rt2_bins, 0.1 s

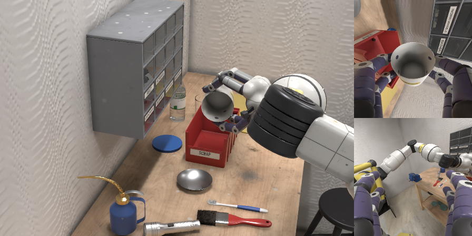R 475 11 396, -22 97 -7, 96 20 -22, 202, tips 29 -117 235, 29 116 235, -29 116 235, -29 -116 235. L 946 465 226, 87 34 -36, 30 22 93, 91, tips 29 59 234, 29 -58 234, -29 -59 234, -29 60 234. Camera -272 1273 971, 77 -41 -49, -46 -89 2

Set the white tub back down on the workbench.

0 128 128 128 128 128 128 0 128 128 128 128 128 128 128 128 128 128 128 128 117 137 127 149 142 125 158 128 128 128 128 128 128 128 128 128 128 128 128
